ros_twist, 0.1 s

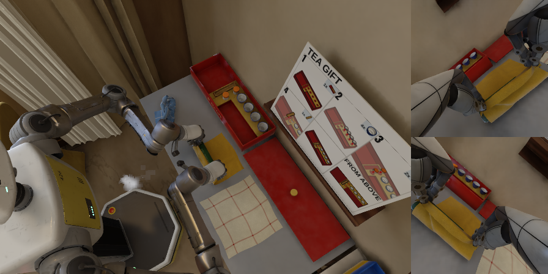R 564 -78 87, 0 0 -100, 99 11 0, 0, tips 18 46 135, 26 56 136, 6 56 137, -11 52 131. L 565 84 85, 0 0 -100, -100 9 0, 0, tips 17 -43 135, 19 -57 136, 6 -52 136, -11 -51 132. Base. Camera 448 -347 1169, 14 37 -92, 88 -48 -6

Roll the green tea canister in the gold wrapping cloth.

right_twist: {linear: {x: -0.025, y: 0.001, z: -0.005}, angular: {x: 0.00, y: 0.00, z: 0.00}}
right_gripper: {position: 0.000}
right_thumb: {thumb_x: 0.000, thumb_y: 0.000, thumb_z: 0.000}
right_index: {index_x: 0.000, index_y: 0.000, index_z: 0.000}
right_middle: {middle_x: 0.000, middle_y: 0.000, middle_z: 0.000}
right_ring: {ring_x: 0.000, ring_y: 0.000, ring_z: 0.000}
left_twist: {linear: {x: -0.020, y: -0.001, z: -0.005}, angular: {x: 0.00, y: 0.00, z: 0.00}}
left_gripper: {position: 0.000}
left_thumb: {thumb_x: 0.000, thumb_y: 0.000, thumb_z: 0.000}
left_index: {index_x: 0.000, index_y: 0.000, index_z: 0.000}
left_middle: {middle_x: 0.000, middle_y: 0.000, middle_z: 0.000}
left_ring: {ring_x: 0.000, ring_y: 0.000, ring_z: 0.000}
cmd_vel: {linear: {x: 0.000, y: 0.000}, angular: {z: 0.00}}
